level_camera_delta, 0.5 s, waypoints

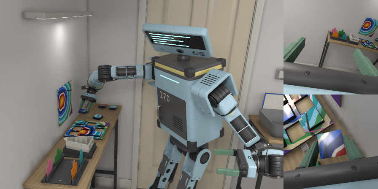R -379 705 1730, -28 77 -57, -90 -1 44, 54. L 312 523 838, -98 7 16, 16 -5 99, 110. Base. Camera 782, 2 31 95, 100 -5 0

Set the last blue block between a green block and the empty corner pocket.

R501495459500568500490 L500500500 B500500500
